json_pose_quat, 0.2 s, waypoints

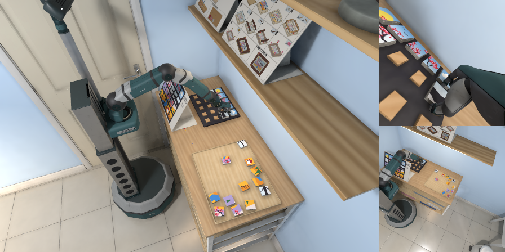R 739 -73 31, -1 -7 -100, 100 -4 0, 29, tips 15 16 124, 15 77 125, 7 44 66. Base. Camera 162 -1058 1227, 19 62 -76, 93 -36 -6
{"arm": {"position": [0.739, -0.073, 0.031], "rotation": [0.022, 0.720, 0.694, -0.025], "gripper": 0.029, "thumb": [0.015, 0.016, 0.124], "index": [0.015, 0.077, 0.125], "middle": [0.007, 0.044, 0.066]}, "base": [0.000, 0.000, 0.000]}

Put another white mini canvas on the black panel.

{"arm": {"rotation": [0.023, 0.720, 0.693, -0.024], "gripper": 0.015, "thumb": [0.015, 0.021, 0.123], "index": [0.015, 0.071, 0.125], "middle": [0.006, 0.044, 0.066]}}
